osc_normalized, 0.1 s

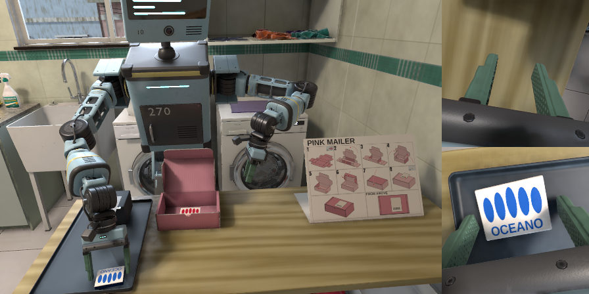R 697 -146 803, 40 7 -92, 14 -99 -2, 89. L 393 293 912, 8 -26 -96, -100 0 -9, 40. Base. Camera 1302 138 1440, -91 6 -40, 7 100 -2

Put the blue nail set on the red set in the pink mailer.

[0.000, -0.001, -0.003, 0.000, 0.000, 0.000, -0.62, 0.000, 0.000, 0.000, 0.000, 0.000, 0.000, 0.28, 0.000, 0.000, 0.000]
